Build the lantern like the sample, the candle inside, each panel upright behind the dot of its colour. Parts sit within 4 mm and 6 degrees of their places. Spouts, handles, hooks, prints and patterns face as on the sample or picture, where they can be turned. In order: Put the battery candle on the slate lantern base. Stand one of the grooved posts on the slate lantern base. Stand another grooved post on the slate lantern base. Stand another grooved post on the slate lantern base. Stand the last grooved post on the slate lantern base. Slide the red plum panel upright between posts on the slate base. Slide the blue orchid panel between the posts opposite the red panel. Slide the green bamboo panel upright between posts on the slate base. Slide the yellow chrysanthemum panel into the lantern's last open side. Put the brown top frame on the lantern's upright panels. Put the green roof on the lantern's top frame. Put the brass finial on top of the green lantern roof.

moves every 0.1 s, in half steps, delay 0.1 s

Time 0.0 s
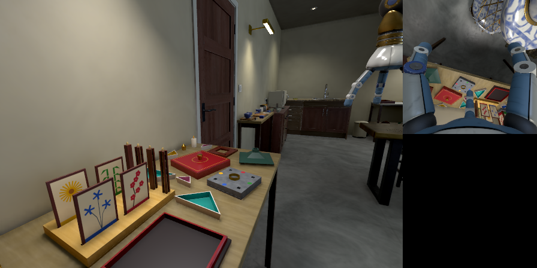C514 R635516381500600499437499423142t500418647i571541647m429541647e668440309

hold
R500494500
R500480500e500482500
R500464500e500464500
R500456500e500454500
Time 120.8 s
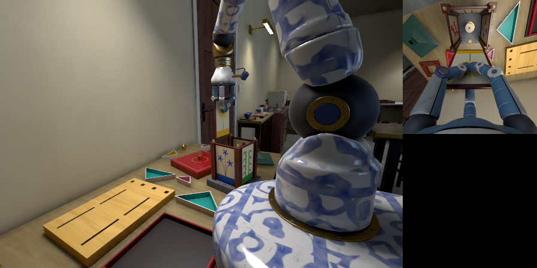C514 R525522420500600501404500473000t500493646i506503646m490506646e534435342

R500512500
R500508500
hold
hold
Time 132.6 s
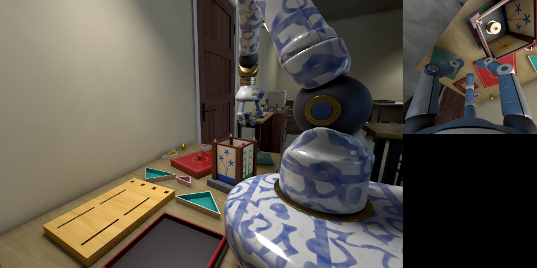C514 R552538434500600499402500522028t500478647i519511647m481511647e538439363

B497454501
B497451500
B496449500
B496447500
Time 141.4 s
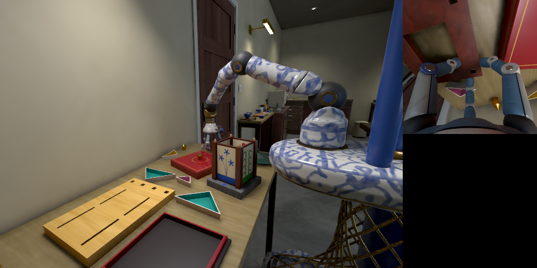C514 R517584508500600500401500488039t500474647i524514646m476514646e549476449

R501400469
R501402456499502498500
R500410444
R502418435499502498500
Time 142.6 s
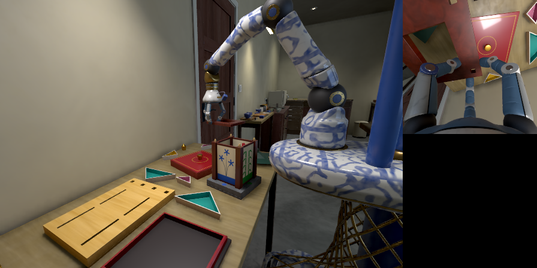C514 R518539464500600500400500493039t500474647i524514646m476514646e573440413

R501474398499502498500
R501476398
R501478395499502498500
R501482395
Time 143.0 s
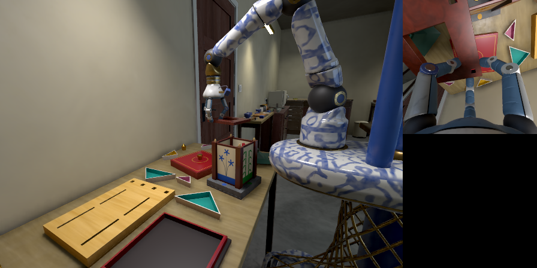C514 R519533442500600500400500494039t500474647i524514646m476514646e584435406

R502490396500502500500
R502500396t500517493i482488492m519489491
R501518405497502500500
R502540425e488506471
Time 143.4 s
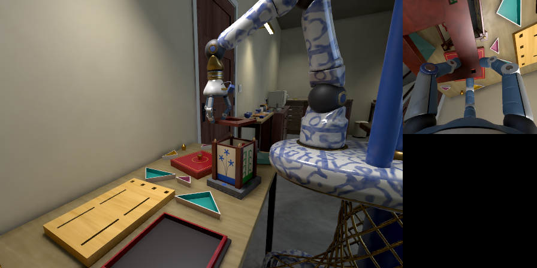C514 R519532420500600501400500495039t500474647i524514646m476514646e589433403

R500546452e481508472
R500536477e482508484
R501522494
R501510502
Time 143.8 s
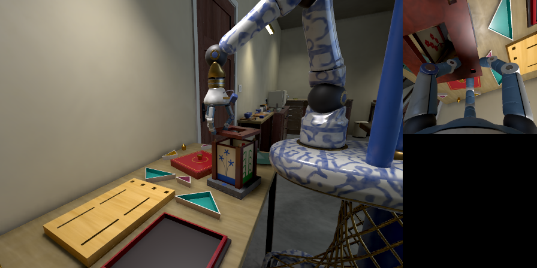C514 R519541412500600500400500496039t500474647i524514646m476514646e586435399

R500504500
hold
hold
hold
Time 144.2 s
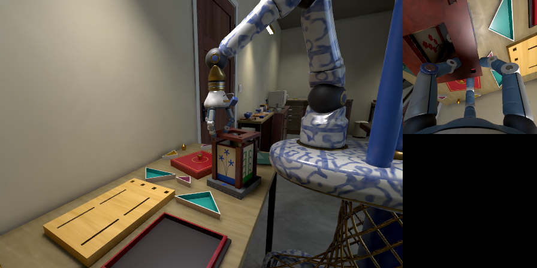C514 R519542412500600500400500496039t500474647i524514646m476514646e586435399

R498506501501502494500
R498514501501502492500
R498522501
R501522502
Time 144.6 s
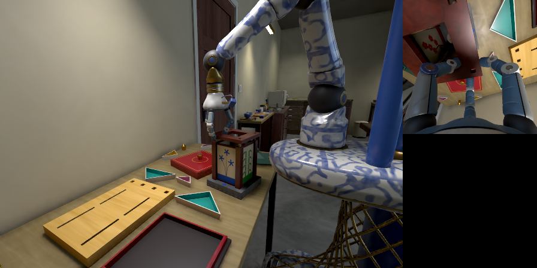C514 R519545412504600500400504497039t500474647i524514646m476514646e582436397

R501518502
R500514500
hold
hold
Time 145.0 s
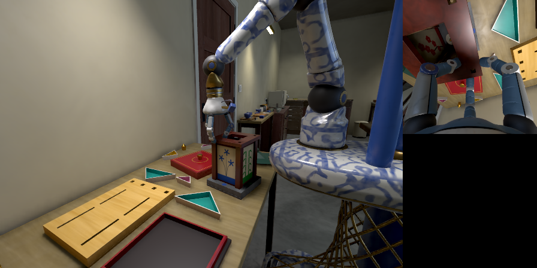C514 R519547412504600500400504497039t500474646i524514646m476515646e580437397

hold
R500502500500500503500i481488491m518487491
R501504502
R503502500501500504500
R503502500501500504500
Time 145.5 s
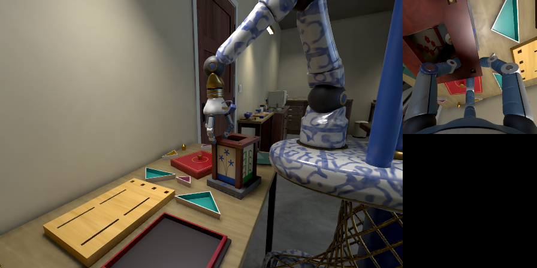C514 R519548412502600500400502497039t500474646i524514646m476515646e581437397

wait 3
R500504500t500508497i490494496m510493496
Rt500501500i499500500m501500500
Rt500499500i501500500m499500500
Rt500498500i501500500m499500500
Rt500498500i501501500m499500500
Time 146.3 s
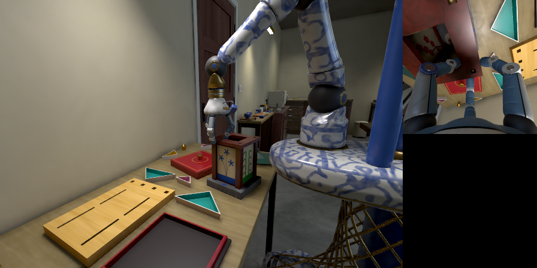C514 R519548412501600500400501497042t500473646i526515646m474516646e582437397

Rt500497500i502501500m498501500
Rt500493500i505503500m495503500
Rt500493500m495502500
Rt500496500i502501500m497501500
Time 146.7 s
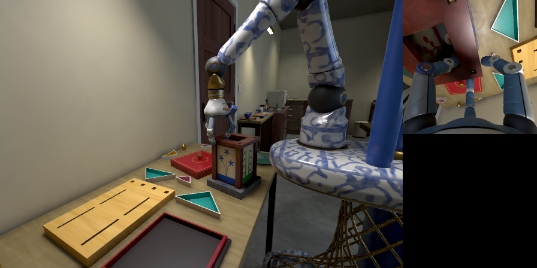C514 R519548412501600500400501497053t500466646i530518646m470518646e582437397

hold
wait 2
R500482500
R502464503
R514448514500498503500
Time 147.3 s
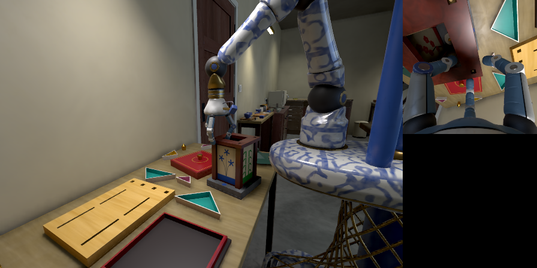C514 R519546412501600500400501497055t500465646i530518646m469518646e584436398

R529446533501496502500
R547462557500488500500
R562486576499480498500
R571506584500474497500
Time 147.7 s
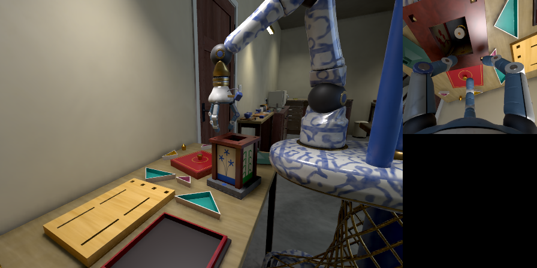C514 R525537418499600500400499493055t500465646i530518646m469518646e592432404

R571516584502470499500
R570518582502468499500
R571520584502468499500
R571522584500468497500
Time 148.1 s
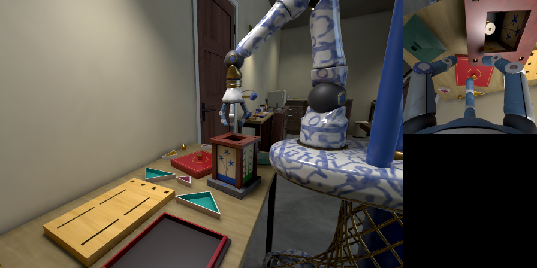C514 R539540436499600499404499472055t500465646i530518646m469518646e601430411

R571524584500468497500
R570528582502468499500
R570532582502468499500
R567540579502468499500
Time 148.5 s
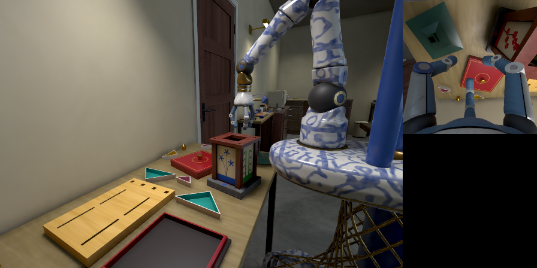C514 R556546455500600499414499448055t500465646i530518646m469518646e602430415

R563548577502470499500e436514515
R558562571502472499500
R552574563502474499500
R540582547502482499500
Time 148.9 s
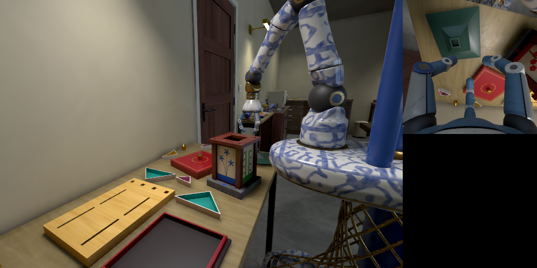C514 R567555468500600498426499433055t500465646i530518646m469518646e591433419

R526580530502490499500
R513560513
R504536505503498500500
R501516502
